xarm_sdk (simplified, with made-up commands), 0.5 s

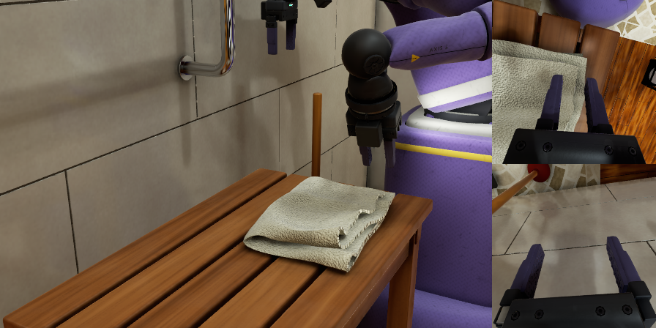R 370 72 644, 0 0 -100, 0 100 0, 68. L 60 348 531, 0 -41 -91, -99 -10 5, 24. Camera -207 1156 808, 50 -80 -32, -85 -52 -2
right.set_servo_cartesian([370.4, 71.8, 644.1, -179.9, 0.1, -180.0])
right.set_gripper_position(850)
left.set_servo_cartesian([59.9, 348.3, 531.1, 177.1, -23.8, -83.2])
left.set_gripper_position(296)

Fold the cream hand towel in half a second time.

right.set_servo_cartesian([370.4, 71.9, 644.1, -179.9, 0.1, -180.0])
left.set_servo_cartesian([58.4, 384.1, 537.9, 183.0, -15.5, -102.0])
left.set_gripper_position(509)
